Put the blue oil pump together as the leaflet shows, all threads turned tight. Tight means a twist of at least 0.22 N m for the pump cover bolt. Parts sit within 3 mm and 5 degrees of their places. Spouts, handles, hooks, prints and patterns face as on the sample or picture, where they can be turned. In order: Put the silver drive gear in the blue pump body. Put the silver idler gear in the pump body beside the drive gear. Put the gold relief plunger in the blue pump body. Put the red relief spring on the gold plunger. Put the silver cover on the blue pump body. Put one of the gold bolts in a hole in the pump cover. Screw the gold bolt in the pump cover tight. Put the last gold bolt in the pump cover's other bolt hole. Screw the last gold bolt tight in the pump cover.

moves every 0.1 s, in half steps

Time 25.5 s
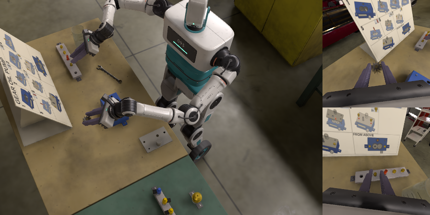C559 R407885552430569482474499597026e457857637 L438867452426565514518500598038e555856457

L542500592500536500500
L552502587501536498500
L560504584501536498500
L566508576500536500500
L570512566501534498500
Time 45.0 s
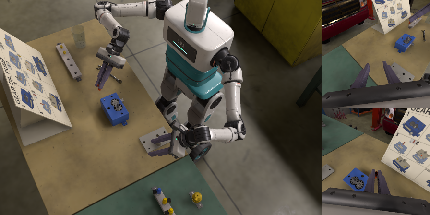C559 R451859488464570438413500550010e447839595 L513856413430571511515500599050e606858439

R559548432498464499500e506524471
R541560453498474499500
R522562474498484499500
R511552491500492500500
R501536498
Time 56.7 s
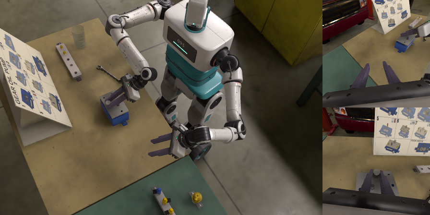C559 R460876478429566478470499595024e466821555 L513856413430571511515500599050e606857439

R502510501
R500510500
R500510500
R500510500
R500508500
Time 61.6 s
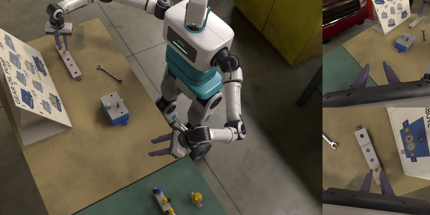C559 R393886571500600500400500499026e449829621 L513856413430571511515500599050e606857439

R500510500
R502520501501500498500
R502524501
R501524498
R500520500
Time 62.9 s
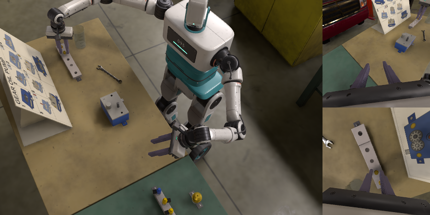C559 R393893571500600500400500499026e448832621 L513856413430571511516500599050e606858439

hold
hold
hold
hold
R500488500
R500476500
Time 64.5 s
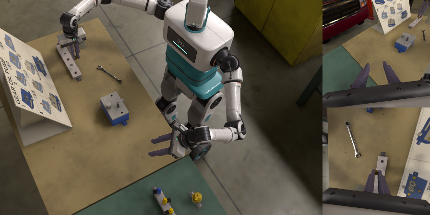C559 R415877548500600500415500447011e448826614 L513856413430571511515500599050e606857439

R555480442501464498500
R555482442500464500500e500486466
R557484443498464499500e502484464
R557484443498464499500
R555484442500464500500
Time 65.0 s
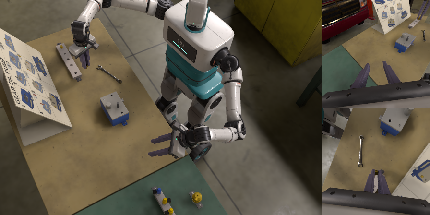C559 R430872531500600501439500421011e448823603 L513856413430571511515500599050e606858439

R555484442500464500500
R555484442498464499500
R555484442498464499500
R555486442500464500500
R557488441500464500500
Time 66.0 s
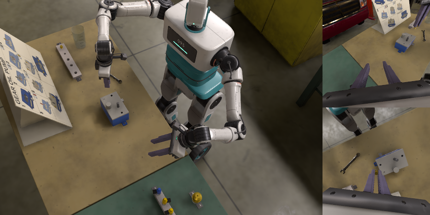C559 R460866499500600501501501400011e456815574 L513856413430571511515500599050e606857439

R532516467500490500500
R516524482
R504526495
R499516502
hold
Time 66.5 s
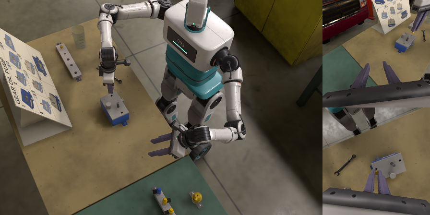C559 R463871496500600501503501400011e457817569 L513856413430571511516500599050e606857439

hold
hold
R500502500
R500506500
R501510498499500502500
R501510498
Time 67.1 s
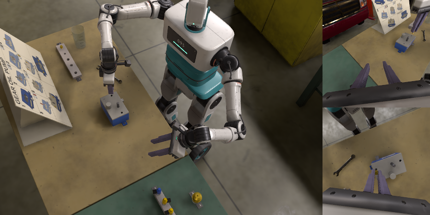C559 R464873496499600500503500400011e457818570 L513856413430571511515500599050e606857439

R500510500
R499510502
R500510500
R500510500
R500512500
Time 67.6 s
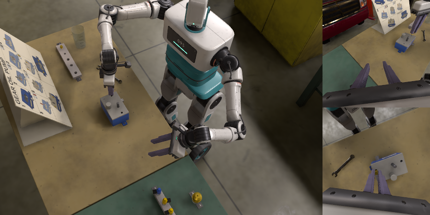C559 R463875496499600500503500400011e456819570 L513856413430571511515500599050e606857439

R500512500
R500510500
R500510500
R500510500
R500510500
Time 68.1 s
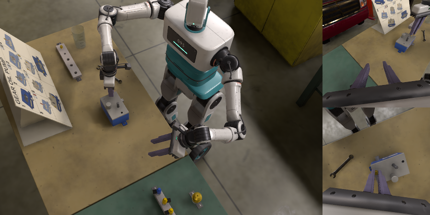C559 R463879496499600500503500400011e456821570 L513856413430571511515500599050e606857439

R500510500
R500510500
R500508500
hold
hold
R500504500500544500500
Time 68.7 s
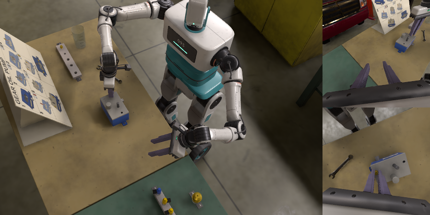C559 R463880496499600500503500400011e456822570 L513856413430571511516500599050e606857439

R500504500500590500500
R500504500500606500500
R501504498498608499500
R501504498497608500500
R501502498499606502500e502488504
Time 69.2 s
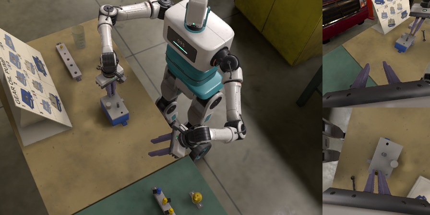C559 R463880496500600500427500431011e456820570 L513856413430571511516500599050e606857439

R501502498498606499500
R501502498498608499500
R501502498499608502500
R501502498499608502500
R498502499497606500500
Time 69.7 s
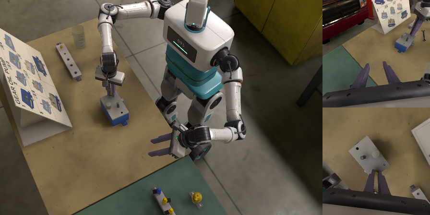C559 R463880496500600500403499526011e456818570 L513856413430571511515500599050e606857439

R498502499499606502500e503486503
R498502499499606502500
R498502499499606502500
R498502499499608502500
R498500499499608502500
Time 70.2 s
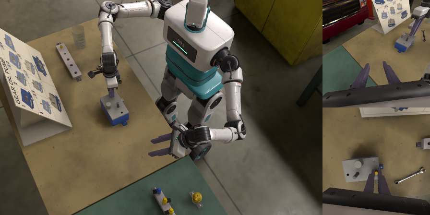C559 R464880496500600500471499596011e457815571 L513856413430571511515500599050e606857439

R498500499499606502500
R498500499499606502500
R500500500499606502500e506482502
R500500500499600502510
R500500500499562502506
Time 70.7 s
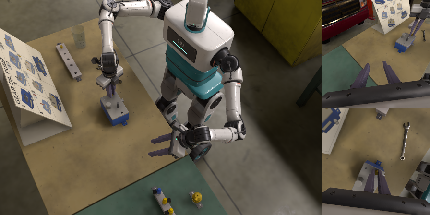C559 R464880496499600500572500569011e458811571 L513856413430571511515500599050e606858439

hold
R499500502500502500500
hold
hold
hold
hold
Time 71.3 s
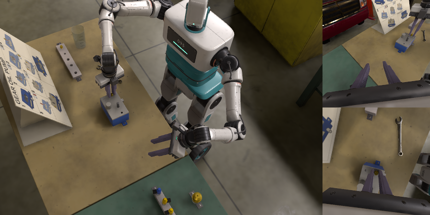C559 R463880496500600500578500562017e458811571 L513856413430571511516500599050e606858439

hold
R500500500500456500500
R500500500500412500500
R500500500500396500500
R501500498500394500500
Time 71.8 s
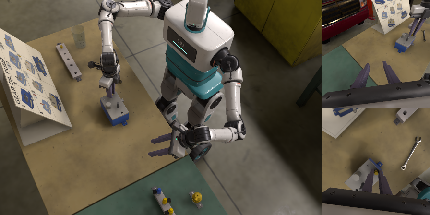C559 R463880496500600500526500596017e458813571 L513856413430571511516500599050e606858439

R501500498500394500500
R500500500502396501500
R499500502502396501500
R500500500500394500500
R500500500500394500500e497504500
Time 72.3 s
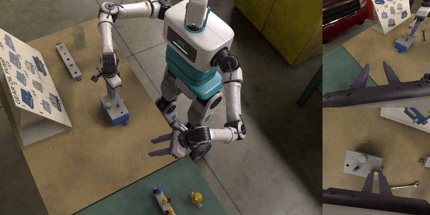C559 R463880496499600500433500574017e457817571 L513856413430571511515500599050e606858439

R500500500500394500500
R500500500500396500500
R500500500500396500500
R500500500502394501500
R500500500502394501500
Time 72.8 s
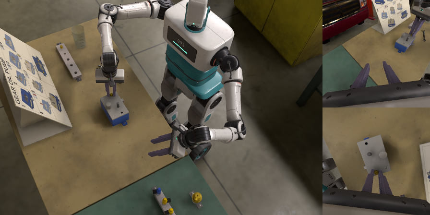C559 R463880496499600500402499482017e456819571 L513856413430571511515500599050e606857439

R501500498501396498500
R500500500501396498500
R500500500500394500500
R500500500500394500500
R500500500502394501500
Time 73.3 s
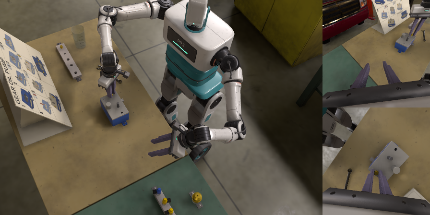C559 R463880496500600500462500407017e456821570 L513856413430571511515500599050e606857439

R500500500502394501500
R500500500500396500500
R500500500500396500500e500500500
R500500500502394501500
R500498500502394501500
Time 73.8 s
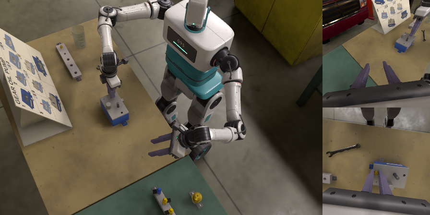C559 R464880496499600500558500419017e456822570 L513856413430571511515500599050e606857439

R500500500501396498500
R500500500501402498500
R500500500500438500500
hold
hold
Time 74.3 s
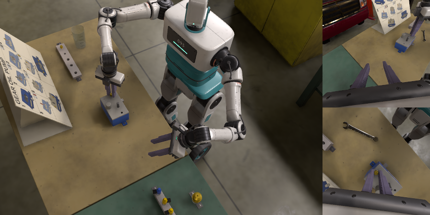C559 R464880496500600500593500463017e455824570 L513856413430571511516500599050e606857439

R500500500500500500482
hold
hold
hold
R500500500
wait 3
R500500500500546500500
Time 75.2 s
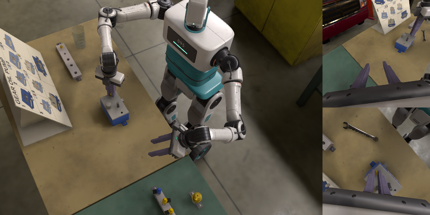C559 R463880496500600500593500463011e455824570 L513856413430571511516500599050e606857439

R500500500500590500500
R500500500500604500500
R500500500500606500500
R500500500500606500500e502488501
R500500500499604502500
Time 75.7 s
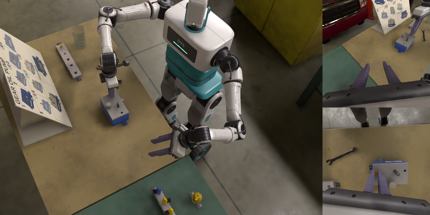C559 R463880496500600500525500403011e456822570 L513856413430571511515500599050e606857439

R500500500499604502500
R500500500500606500500
R500500500498606499500
R500500500497606500500
R500500500499606502500
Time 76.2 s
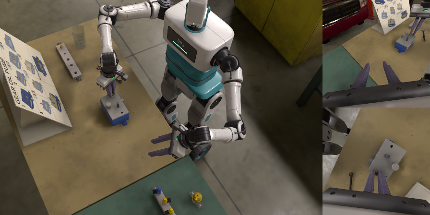C559 R463880496500600500431500427011e456820570 L513856413430571511515500599050e606857439

R500500500500604500500
R500500500499604502500
R500500500499606502500e502486504
R500500500498606499500
R500500500499606502500
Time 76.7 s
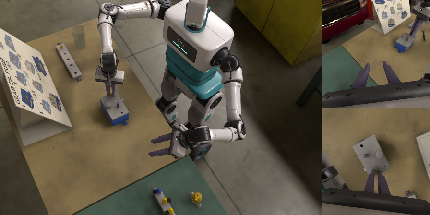C559 R463880496500600500400500509011e456818570 L513856413430571511515500599050e606857439

R500500500499606502500
R500500500498604499500
R500500500500604500500
R500500500499606502500
R500500500497606500500e503484503
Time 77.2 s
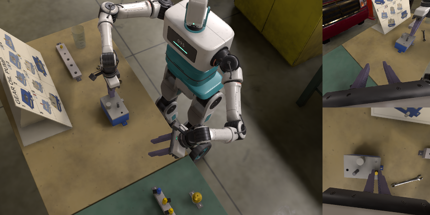C559 R463880496500600501454499589011e457816571 L513856413430571511515500599050e606857439

R500502500499606502500
R500502500500606500500
R500500500498606499500
R500500500500604500500
R500500500500598500510
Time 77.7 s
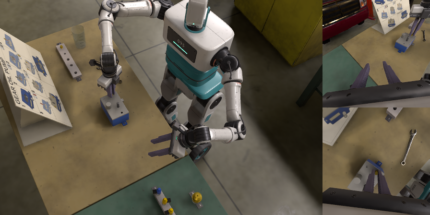C559 R463880496500600500551500586011e458812571 L513856413430571511515500599050e606857439

R500500500499562502506
hold
R500500500500502500500
hold
hold
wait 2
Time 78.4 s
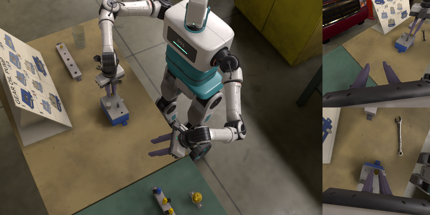C559 R463880496499600500579500561017e458811571 L513856413430571511516500599050e606857439

R500500500500456500500
R500500500500410500500
R500502500500396500500
R500500500500396500500
R500500500500394500500
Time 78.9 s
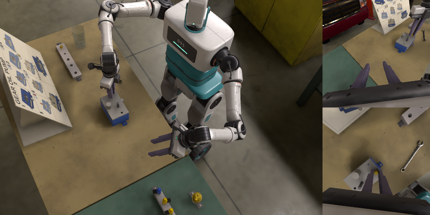C559 R464880496500600500518500598017e457814571 L513856413430571511516500599050e606857439

R498500499502394501500
R500500500502394501500e500504497
R500500500500394500500
R500500500500396500500
R500500500500396500500
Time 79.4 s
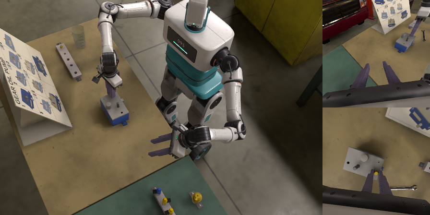C559 R463880496499600500426500567017e457817571 L513856413430571511515500599050e606857439

R500500500500394500500
R500500500502394501500
R500500500502396501500
R500500500500396500500
R500500500501394498500
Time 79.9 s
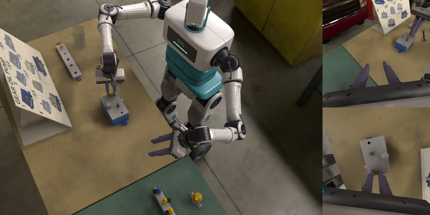C559 R463880496499600500404499474017e456820571 L513856413430571511515500599050e606857439

R500502500503394500500
R500500500500394500500
R500500500500396500500
R500500500500396500500e500500500
R501500498500394500500
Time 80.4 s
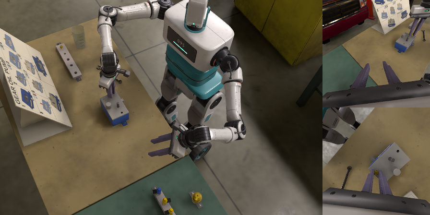C559 R463880496500600500471500404017e456821570 L513856413430571511515500599050e606857439

R500500500502394501500
R500500500502396501500
R500500500500396500500
R499500502502394501500
R499500502502394501500
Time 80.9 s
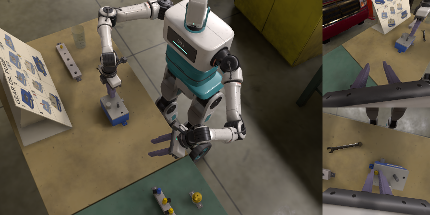C559 R463880496499600500565500424017e455823570 L513856413430571511515500599050e606857439

R501500498501402498500
R500500500501440498500
R500500500500480500500
hold
R500500500500500500482
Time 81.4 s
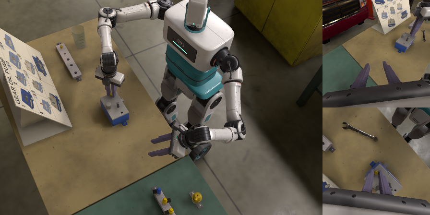C559 R463880496500600500593500462017e455824570 L513856413430571511516500599050e606857439

hold
hold
hold
hold
hold
R500500500500544500500
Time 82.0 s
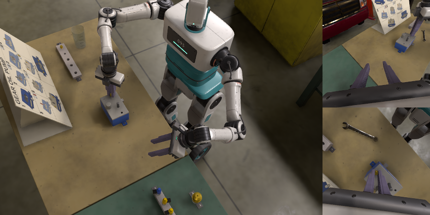C559 R463880496500600500593500462011e455824570 L513856413430571511516500599050e606857439

R500500500500590500500
R500500500500604500500
R500500500500604500500e502488501
R500500500500606500500
R500500500499606502500
